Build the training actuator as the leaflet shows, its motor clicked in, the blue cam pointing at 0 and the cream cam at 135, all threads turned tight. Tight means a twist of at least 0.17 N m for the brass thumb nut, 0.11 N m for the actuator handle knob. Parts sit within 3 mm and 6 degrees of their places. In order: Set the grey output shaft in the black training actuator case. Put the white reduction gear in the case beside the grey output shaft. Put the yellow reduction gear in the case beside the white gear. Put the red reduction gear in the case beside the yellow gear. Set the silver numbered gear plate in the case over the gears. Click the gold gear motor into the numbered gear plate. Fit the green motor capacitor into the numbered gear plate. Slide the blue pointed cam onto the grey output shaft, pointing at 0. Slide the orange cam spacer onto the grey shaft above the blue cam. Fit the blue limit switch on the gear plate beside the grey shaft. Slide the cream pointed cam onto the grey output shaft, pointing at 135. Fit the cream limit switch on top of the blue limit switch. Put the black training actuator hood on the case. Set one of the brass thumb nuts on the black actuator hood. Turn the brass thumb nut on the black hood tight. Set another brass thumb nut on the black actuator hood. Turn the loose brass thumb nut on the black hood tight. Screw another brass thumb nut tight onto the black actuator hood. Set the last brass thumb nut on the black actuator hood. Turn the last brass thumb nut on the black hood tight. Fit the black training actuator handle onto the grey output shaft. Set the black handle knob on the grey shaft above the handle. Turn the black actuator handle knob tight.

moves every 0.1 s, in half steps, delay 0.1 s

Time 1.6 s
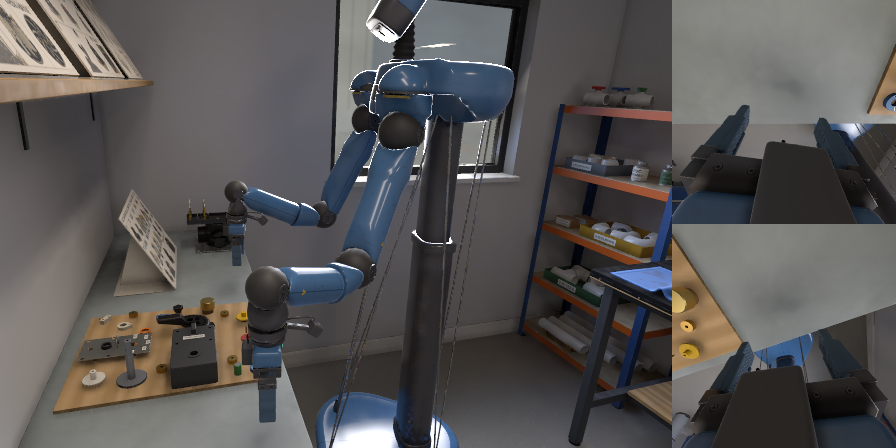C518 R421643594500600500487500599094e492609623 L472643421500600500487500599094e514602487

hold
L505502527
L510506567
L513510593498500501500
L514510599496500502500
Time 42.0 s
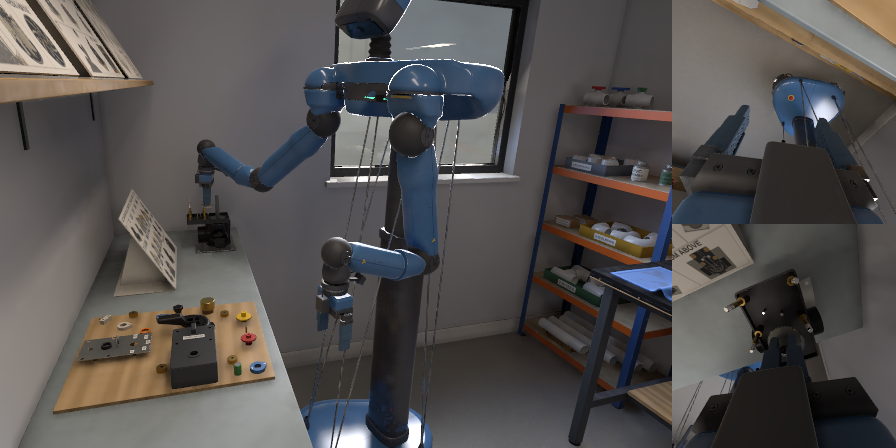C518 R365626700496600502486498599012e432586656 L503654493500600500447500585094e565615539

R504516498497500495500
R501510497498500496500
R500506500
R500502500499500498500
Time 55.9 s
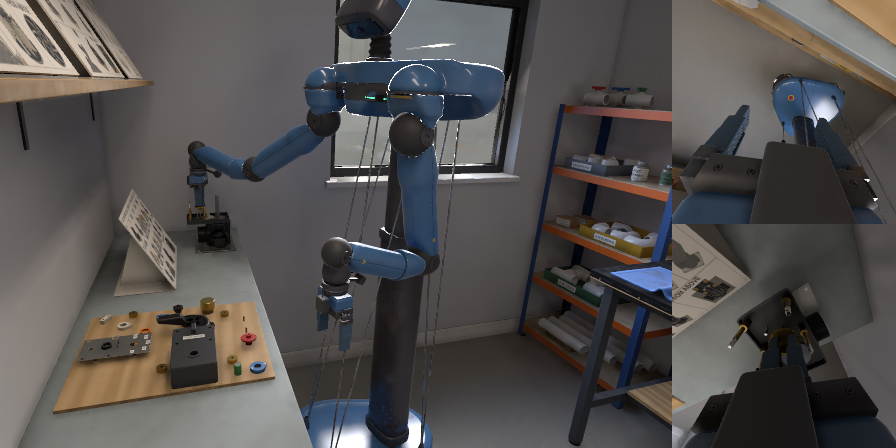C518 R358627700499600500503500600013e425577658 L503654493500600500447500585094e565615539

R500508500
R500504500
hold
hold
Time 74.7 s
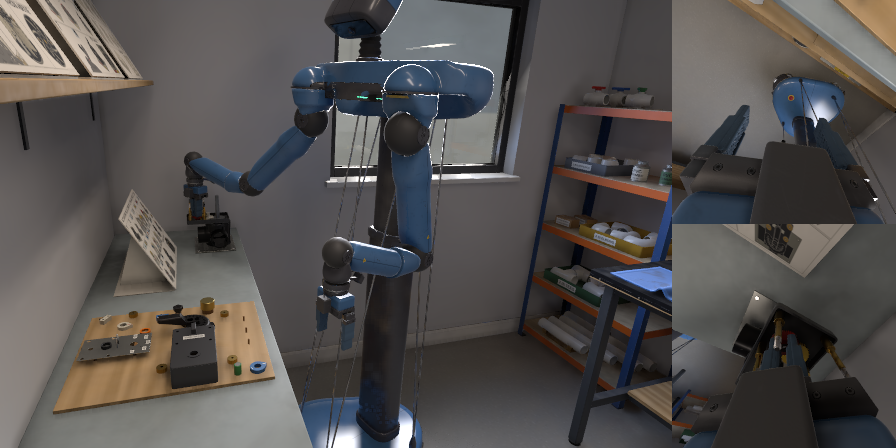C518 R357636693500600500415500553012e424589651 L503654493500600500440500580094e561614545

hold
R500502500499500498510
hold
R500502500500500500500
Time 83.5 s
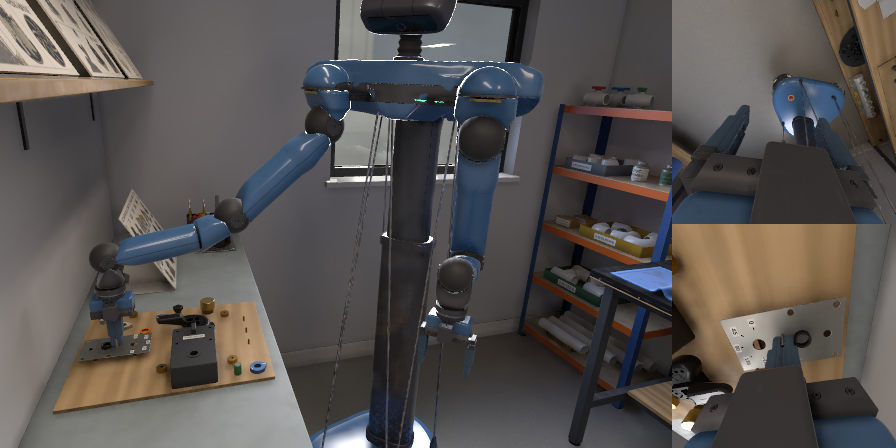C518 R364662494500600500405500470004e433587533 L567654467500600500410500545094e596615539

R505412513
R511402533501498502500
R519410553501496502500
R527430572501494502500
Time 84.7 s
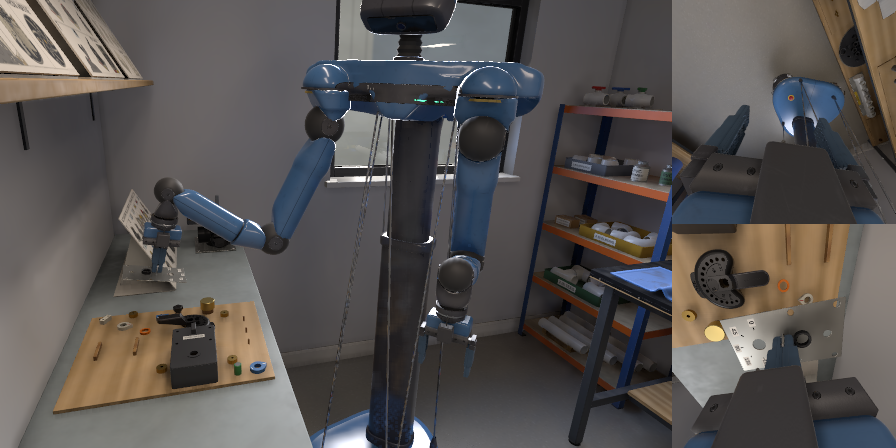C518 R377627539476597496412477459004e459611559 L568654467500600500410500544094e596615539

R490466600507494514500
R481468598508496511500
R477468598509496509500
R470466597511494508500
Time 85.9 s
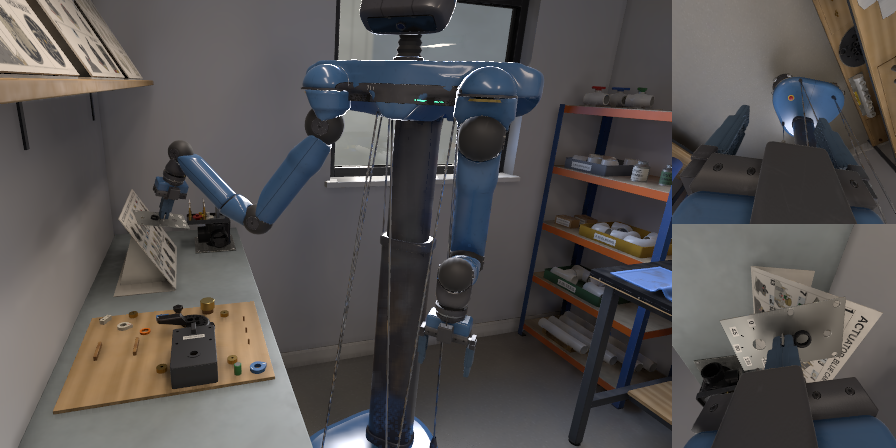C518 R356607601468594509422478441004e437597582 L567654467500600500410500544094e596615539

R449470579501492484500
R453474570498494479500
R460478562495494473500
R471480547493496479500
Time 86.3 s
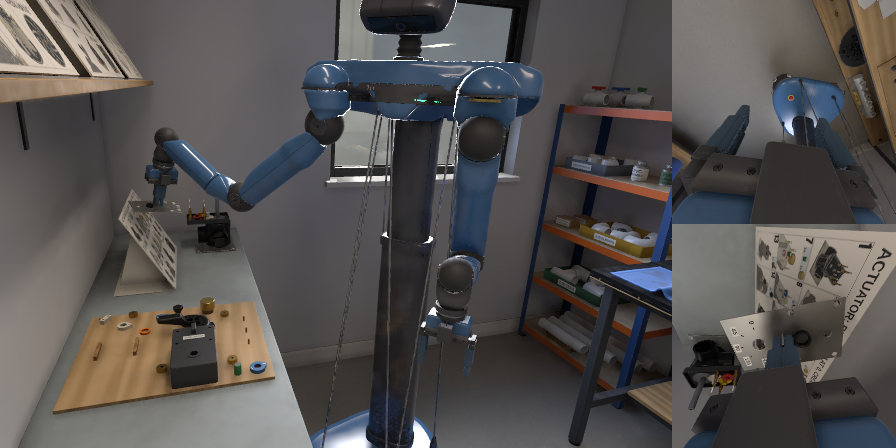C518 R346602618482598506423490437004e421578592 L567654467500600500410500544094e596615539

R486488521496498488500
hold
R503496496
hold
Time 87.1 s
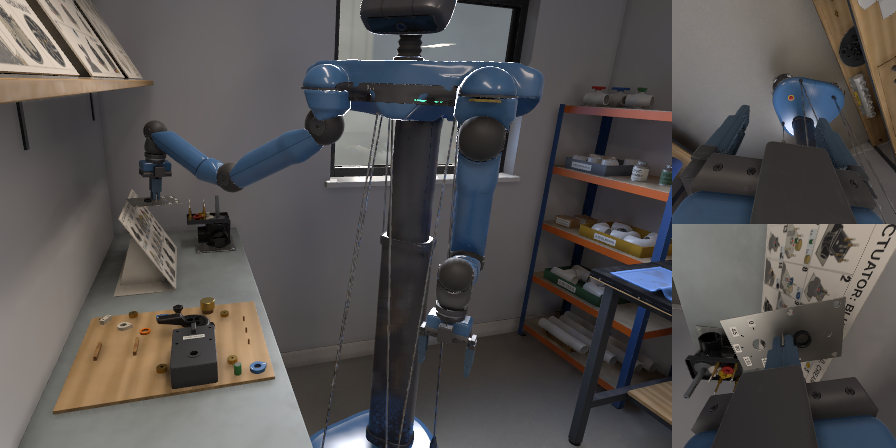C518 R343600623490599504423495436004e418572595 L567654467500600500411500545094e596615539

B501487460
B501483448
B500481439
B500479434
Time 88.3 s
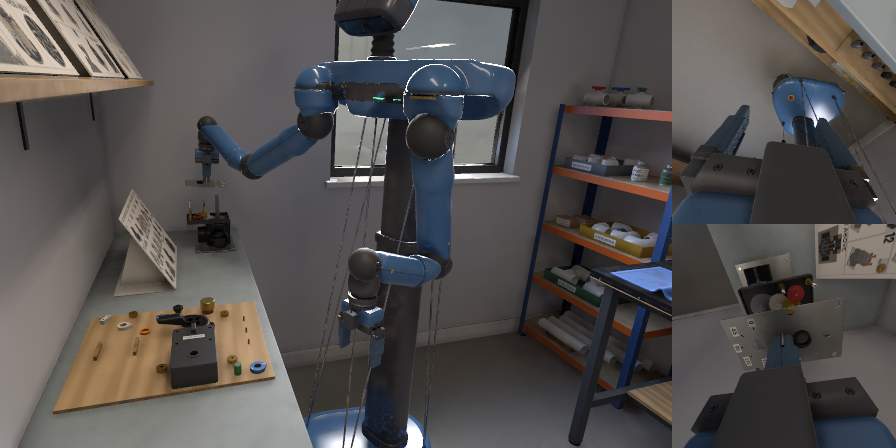C518 R365600701492599507405494468004e425573648 L519654476500600500432500574094e572615532

hold
hold
hold
hold
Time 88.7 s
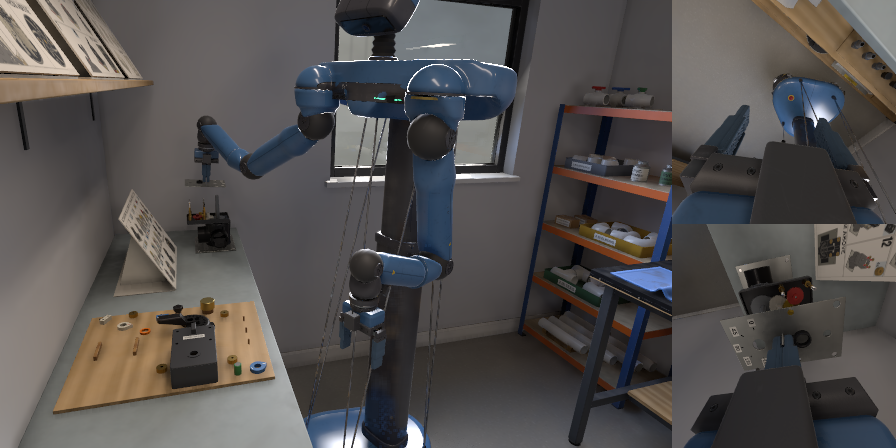C518 R365600701492599507405494468004e425573648 L519654475500600500432500574094e572615532

hold
hold
R504526495495500494500
R507554496489500488500
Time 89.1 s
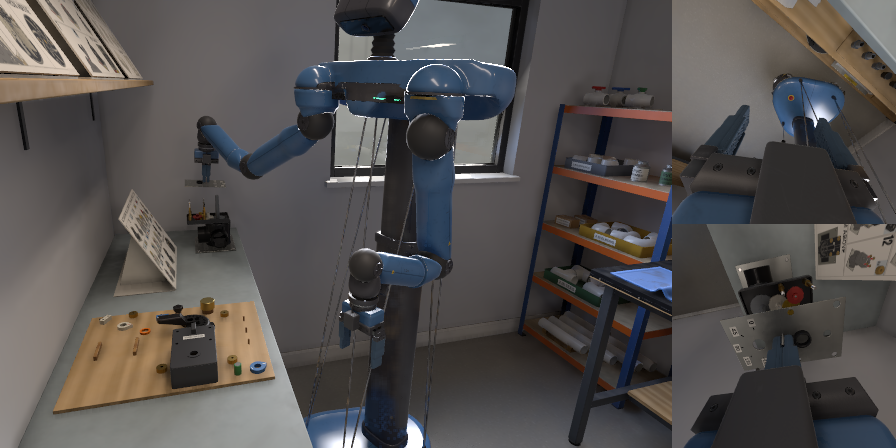C518 R365601701492599507405495468004e425572648 L519654475500600500432500574094e572614532

R505550497490500489500
R502530499495500494500
R502512499498500496500
R502502499499500498500
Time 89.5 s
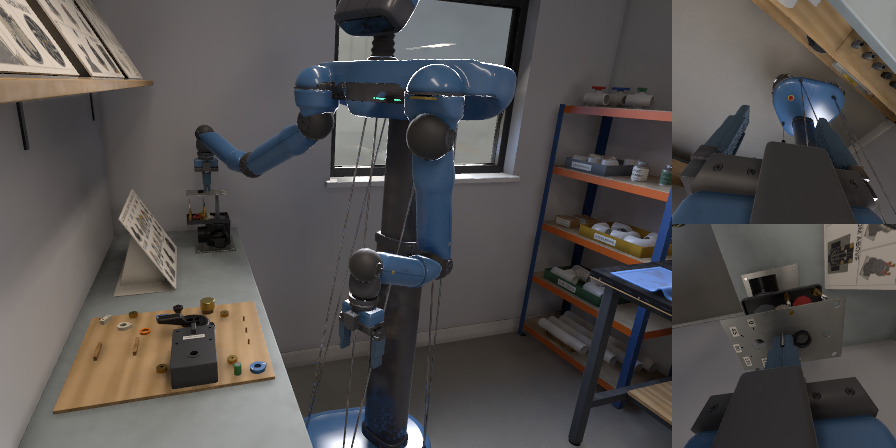C518 R366611701500600500405500469004e425571648 L519654476500600500432500574094e572615532

hold
hold
hold
hold
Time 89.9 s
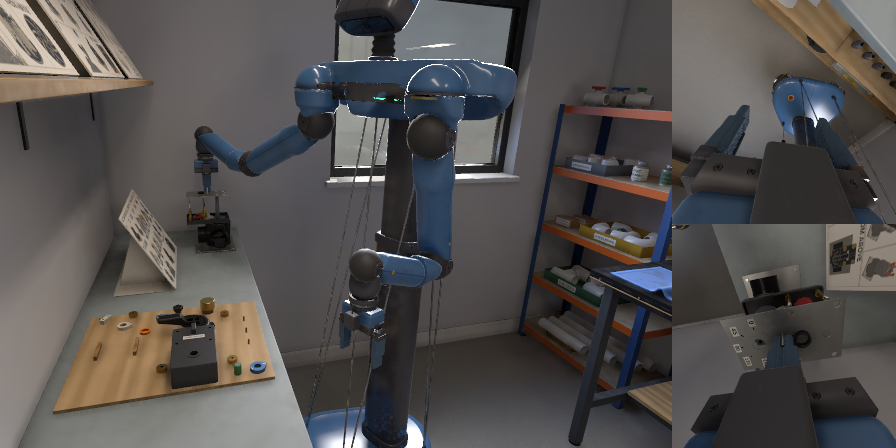C518 R366611700500600500405500468004e424570648 L519654475500600500432500574094e572615532

hold
hold
hold
R502494499
hold
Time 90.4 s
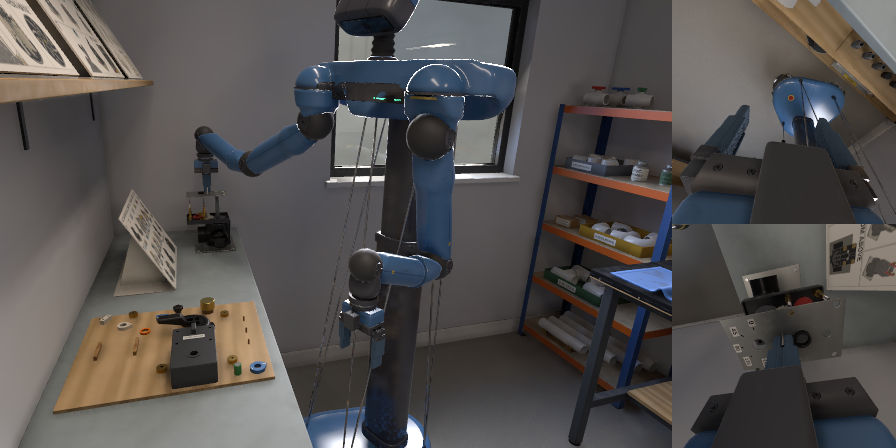C518 R366611701500600500405500469004e424570648 L519654475500600500432500574094e572615532

hold
hold
R500502500
R499506498
R501510497
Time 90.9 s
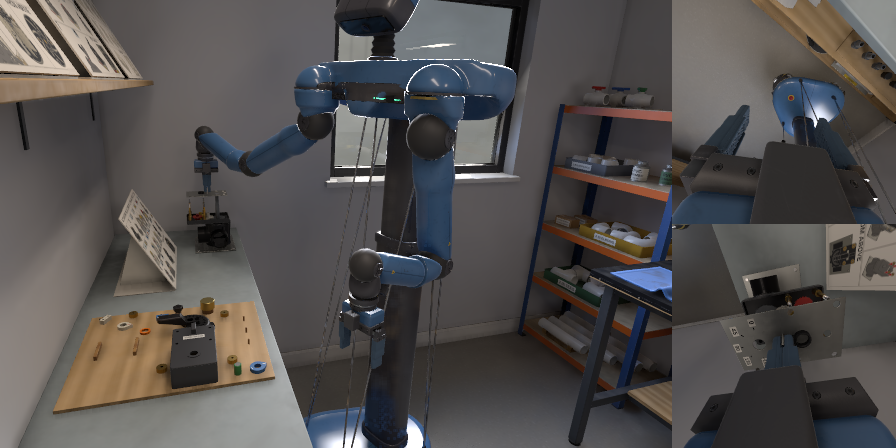C518 R366611701500600500405500469004e424571648 L519654475500600500432500574094e572615532

R502510499
hold
R500500500
R500498500
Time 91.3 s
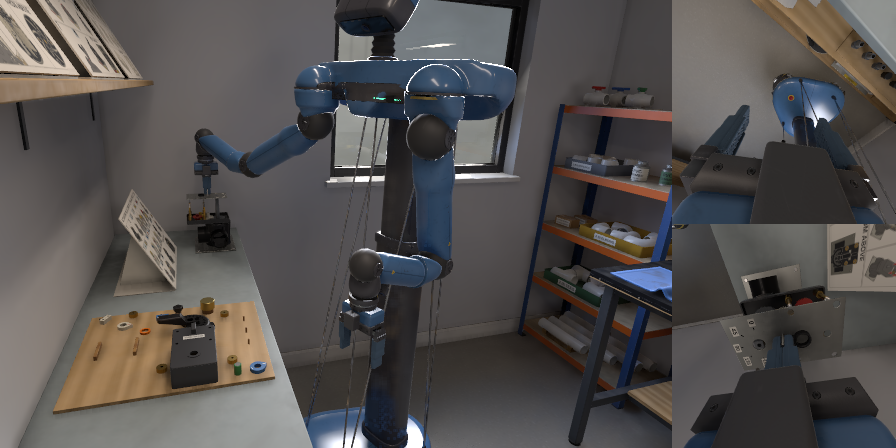C518 R366613700500600500405500469004e425571648 L519654475500600500432500574094e572615532

hold
R502498499
R502512499
R500526500
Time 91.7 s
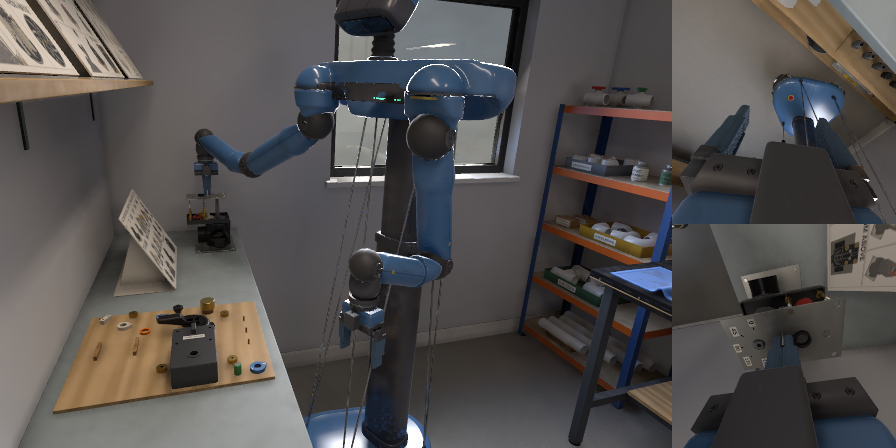C518 R366615700500600500405500469004e425571648 L519654475500600500432500574094e572615532

R500526500
R500516500
R502506499
hold
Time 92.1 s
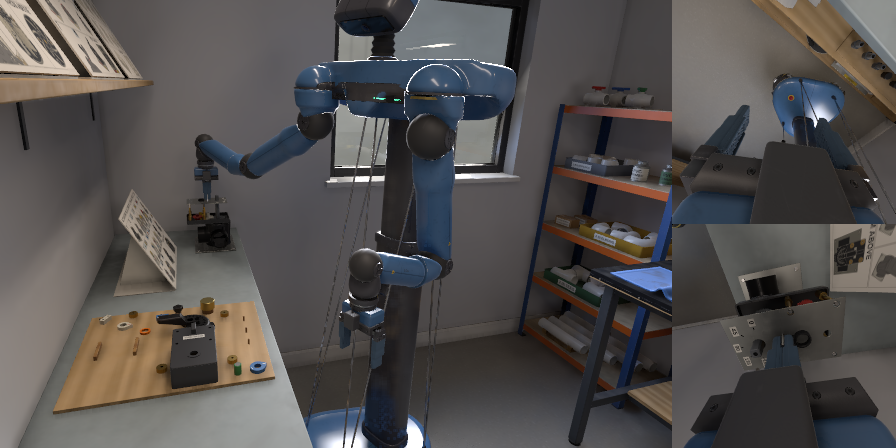C518 R366619701500600500405500469004e425572648 L519654475500600500432500574094e572615532

hold
hold
R500516500
R500536500
R500542500
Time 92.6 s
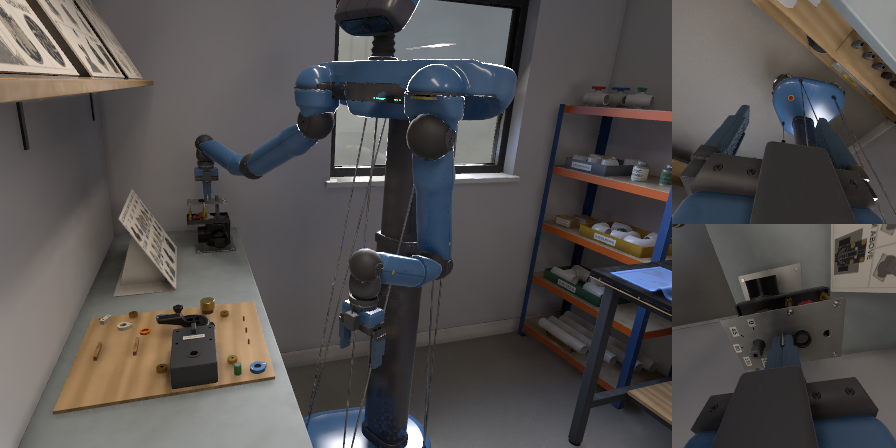C518 R366622700500600500405500469004e426573647 L519654475500600500432500574094e572615532

R500538500
R502532499
R502522499
R502510499
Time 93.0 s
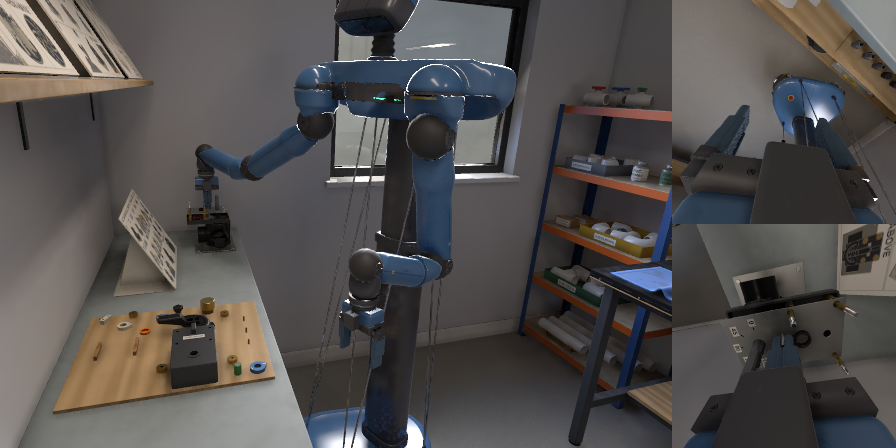C518 R366631701500600500405500469004e426574647 L519654475500600500432500574094e572615532

hold
hold
R500500500500500500510
hold
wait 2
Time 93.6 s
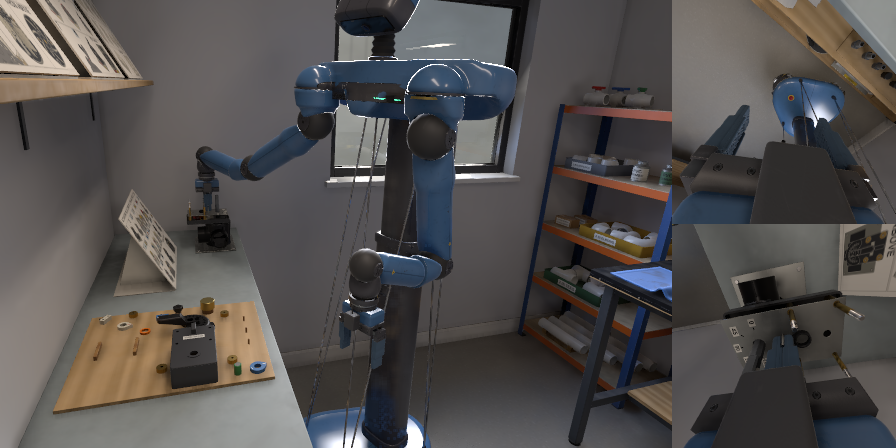C518 R366631700500600500405500469004e426574647 L519654475500600500432500574094e572615532

hold
hold
hold
hold
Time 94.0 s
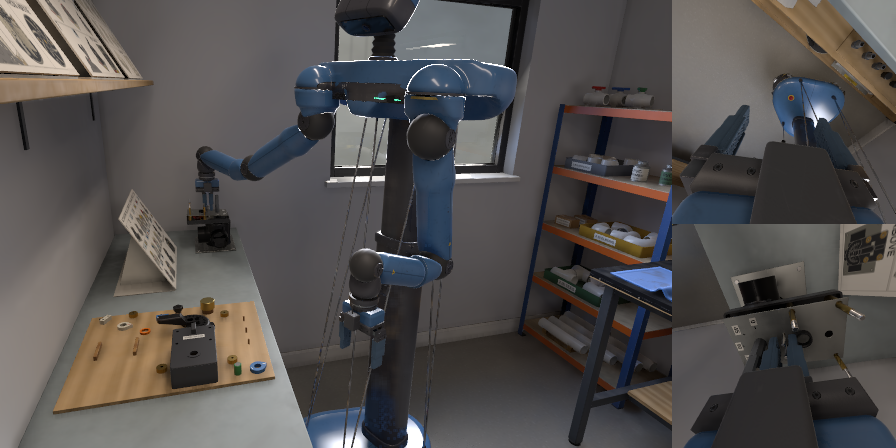C518 R367631701500600500405500469014e426574647 L519654475500600500432500574094e572615532

hold
hold
R498502501
hold
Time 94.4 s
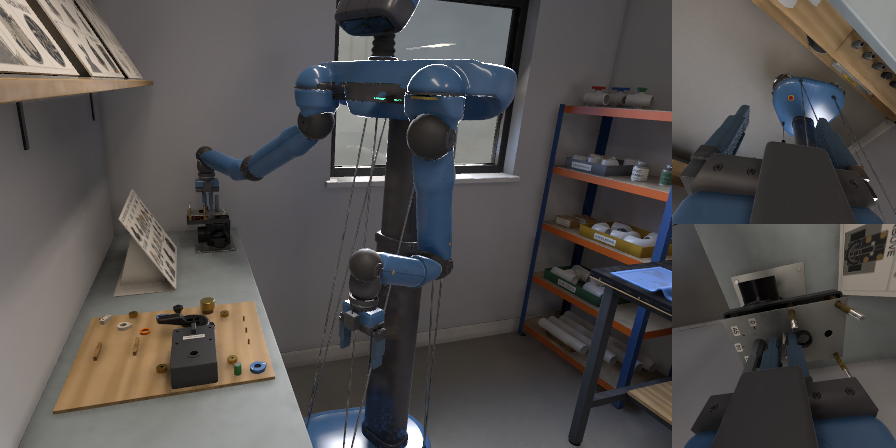C518 R366631700500600500405500469014e426574647 L519654475500600500432500574094e572614532

hold
hold
R498478501
R500450496500500500540
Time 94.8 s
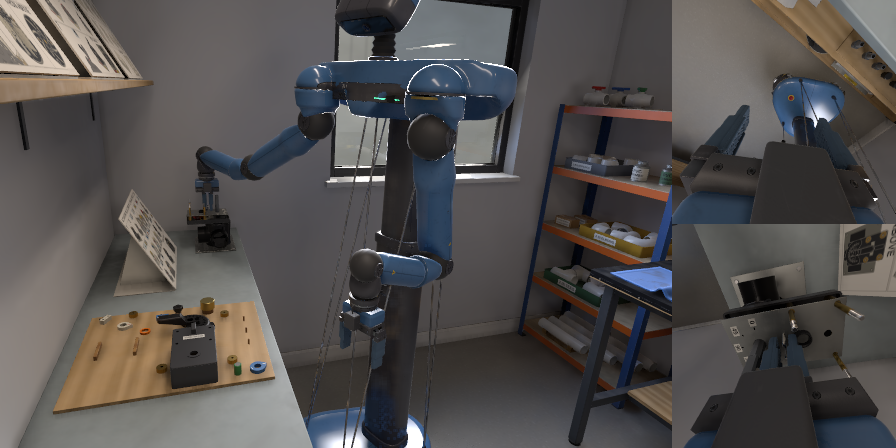C518 R366631700500600500405500469014e426574647 L519654475500600500432500574094e572615532

R501430477
R503430453
R504462426503500505500
R503500403507500510500
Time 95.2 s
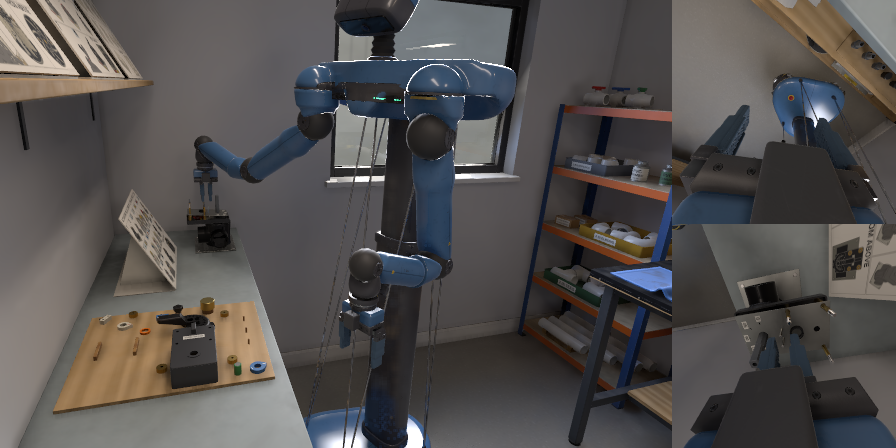C518 R366617694499600501405499469034e427581642 L519654475500600500432500574094e572614532

R502524393508500511500
R502528393507500514500
R503528394505500513500
R506528395503500510500
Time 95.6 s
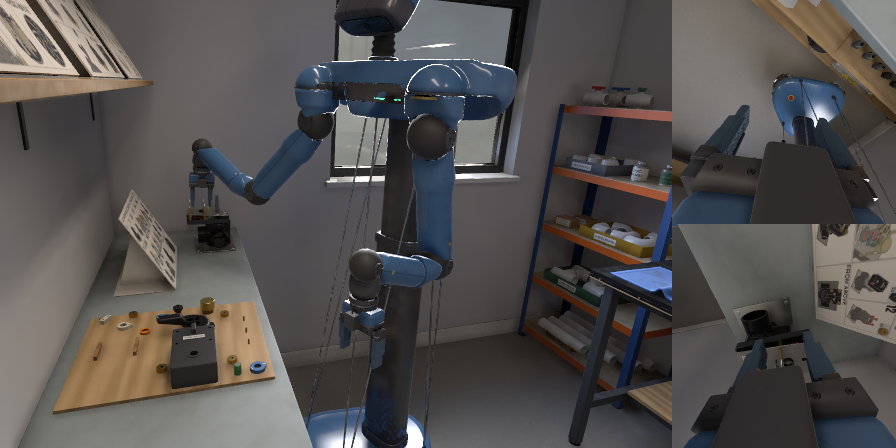C518 R367622671489599507405491468054e436598625 L519654475500600500432500574094e572615532

R509526396499500507500
R512526394498500505500
R514526393497498504500
R518526396496498502500
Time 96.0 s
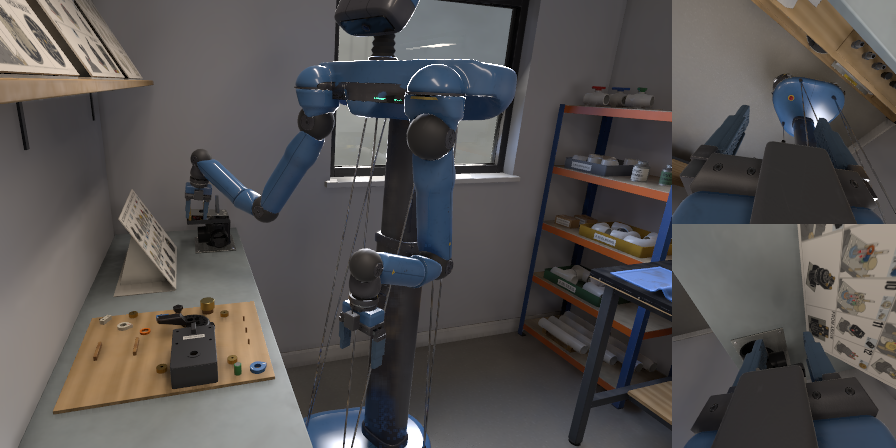C518 R369627647483598508406486468054e445607612 L519654475500600500432500574094e572615532

R523526398496500500500
R526524396496500500500
R529524397494500501500
R533524399493500499500
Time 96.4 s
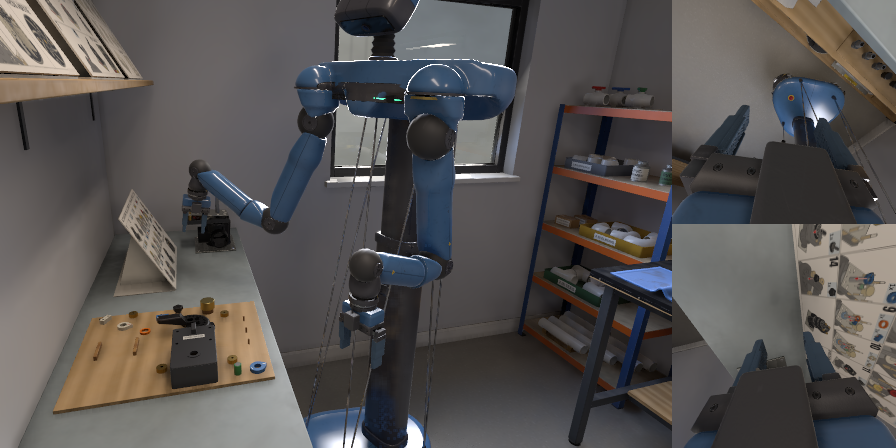C518 R374633624482598505406485468054e455612602 L519654475500600500432500574094e572615532

R536524400
R537522399494498497500
R540522400493498495500
R543522401495500494500
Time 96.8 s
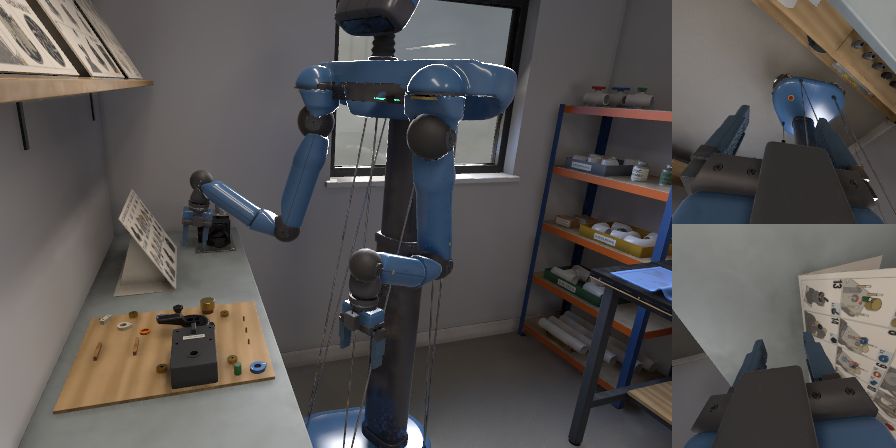C518 R382638601484599501406485468054e464615596 L519654475500600500432500574094e572615532

R544522402495500496500
R546522403495500496500
R546522403496500493500
R546522403497500490500
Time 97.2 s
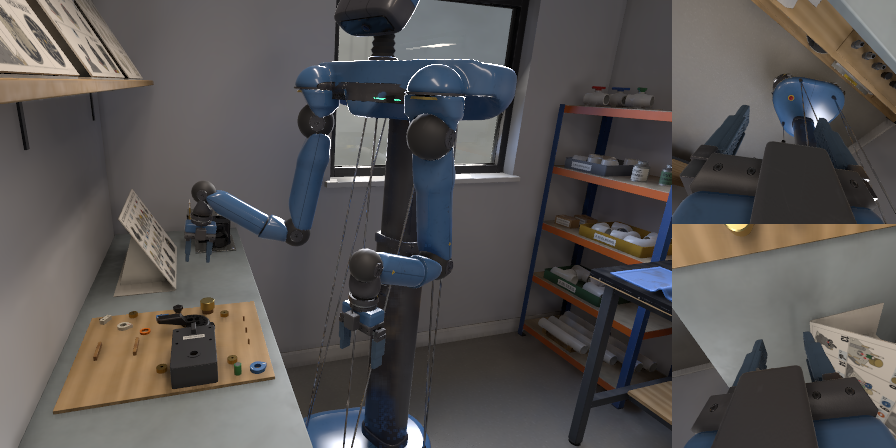C518 R392643579487599499406488469054e472617593 L519654475500600500432500574094e572615532

R545522404497500490500
R544522407498500492500
R540522413500498491500
R537526424502498490500
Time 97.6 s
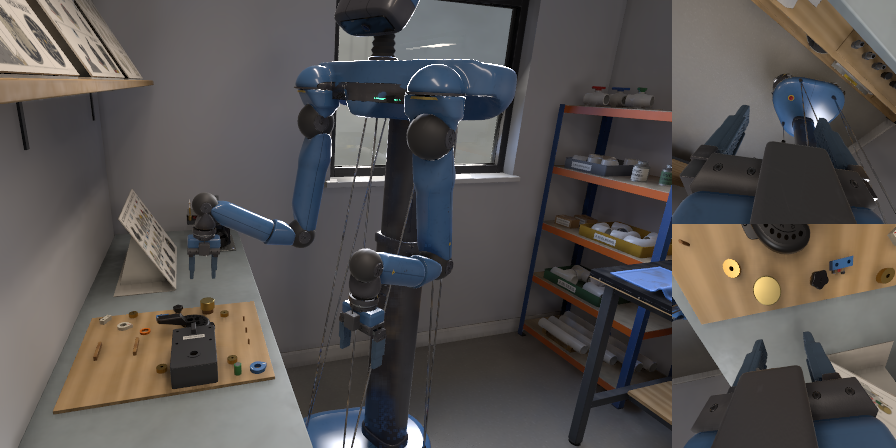C518 R402648559494600498405494469054e474617591 L519654475500600500432500574094e572615532

R527526448503500492500
R515526472502500495500
R505522488500500496500
R501518497
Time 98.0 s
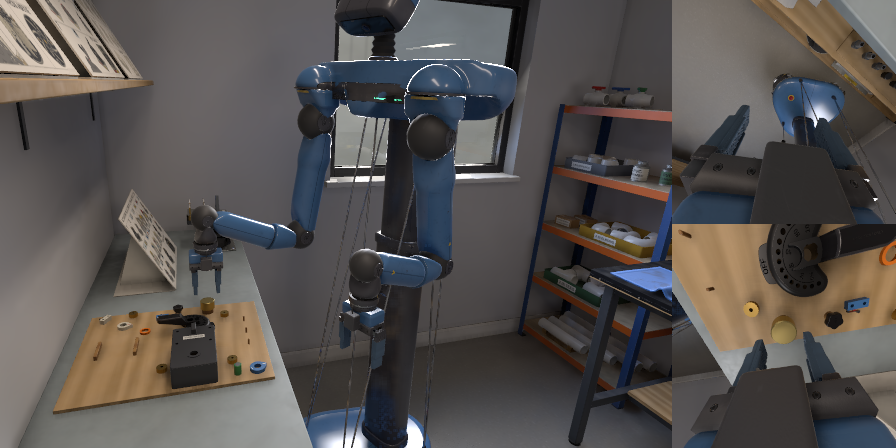C518 R407654549499600500405499469054e473616589 L519654475500600500432500574094e572615532

hold
R500502500
hold
hold
R497512499
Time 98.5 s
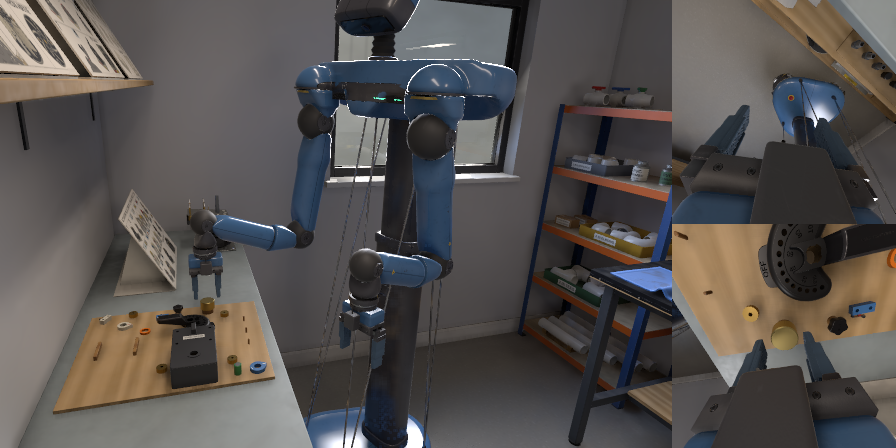C518 R407656548500600500405500469054e473616589 L519654475500600500432500574094e572615532

R497524499
R498528501
R500524500
R500514500
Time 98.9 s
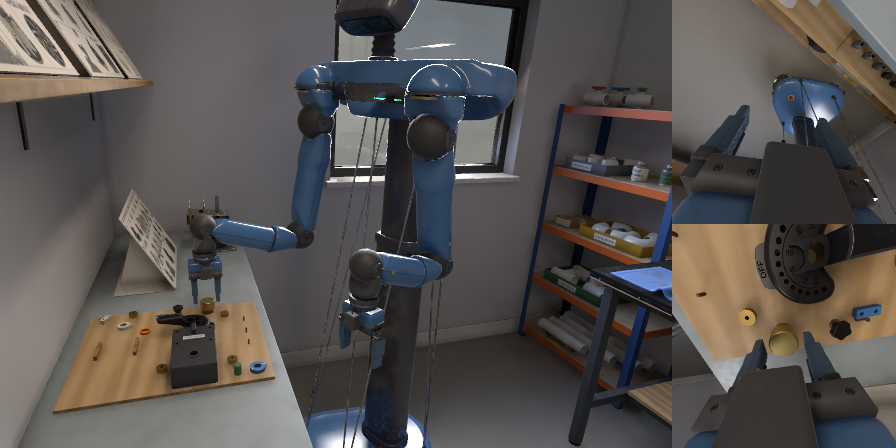C518 R406661548500600500405500469054e474617589 L519654475500600500432500574094e572615532

hold
hold
R500498500500500500460
R500500500500500500460
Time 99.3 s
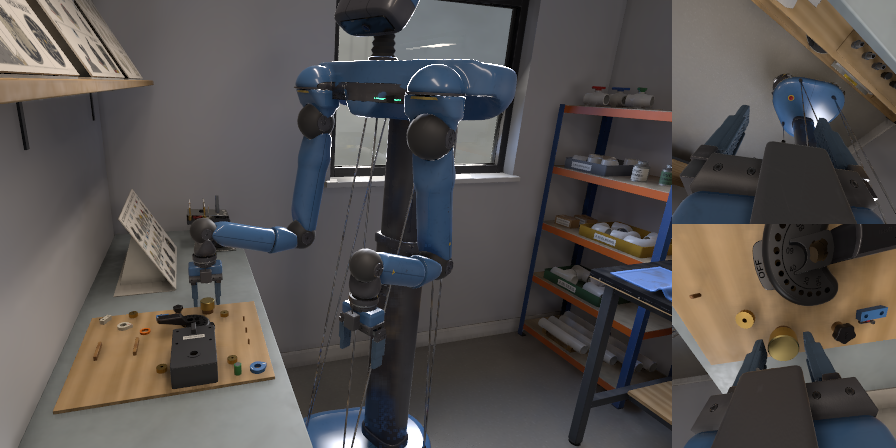C518 R406662548500600500405500469054e474617589 L519654475500600500432500574094e572615532

R500500500500500500460
R500500500500500500460
R500500500500500500490
R500500500500500500490
R500500500500500500490
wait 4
R500456500499500503500
